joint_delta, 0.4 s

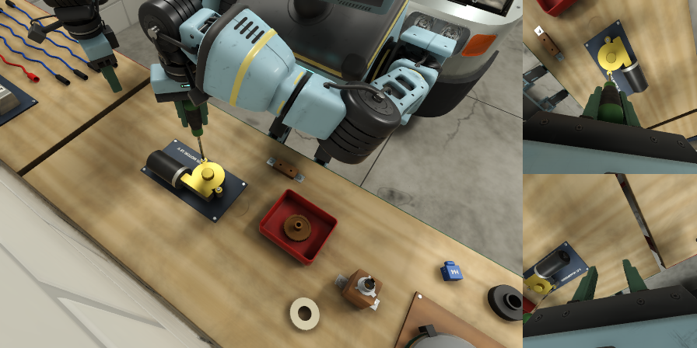R joints 151 59 -95 106 -71 104 -111, 470 -317 1024, 0 0 -100, -34 -94 0, 46. L joints 141 0 -77 79 105 -105 -51, 459 -65 1046, 1 -1 -100, 72 -69 1, 29. Torso joints 322. Base. Camera 725 272 1494, -45 -28 -85, -57 82 3

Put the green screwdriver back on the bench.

L532501474488533516486472
